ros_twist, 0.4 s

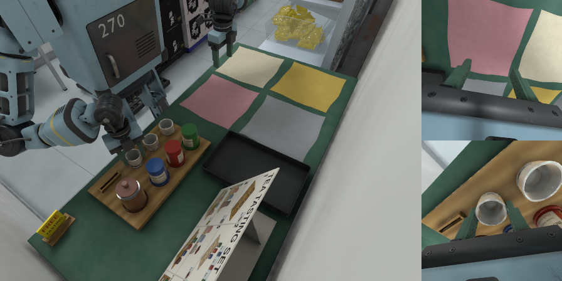R 263 -246 51, 9 -2 -100, 35 94 1, 52. L 304 218 186, 1 1 -100, 1 100 1, 74. Base. Camera 777 -453 729, -40 48 -78, 80 60 -4

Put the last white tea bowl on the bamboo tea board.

right_twist: {linear: {x: -0.001, y: 0.001, z: 0.001}, angular: {x: 0.00, y: 0.00, z: 0.00}}
right_gripper: {position: 0.066}
left_twist: {linear: {x: 0.000, y: 0.000, z: 0.000}, angular: {x: 0.00, y: 0.00, z: 0.00}}
left_gripper: {position: 0.074}
cmd_vel: {linear: {x: 0.000, y: 0.000}, angular: {z: 0.000}}
